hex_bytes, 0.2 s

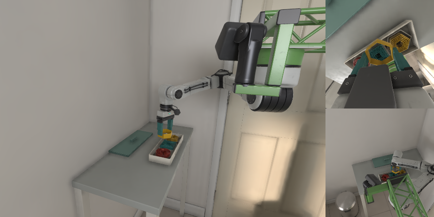R 25 344 828, -1 100 0, 66 1 76, 72. Camera 434, 1 25 97, 100 -4 0

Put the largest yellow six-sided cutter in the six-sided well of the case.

7E69E282F8087FD8C0409
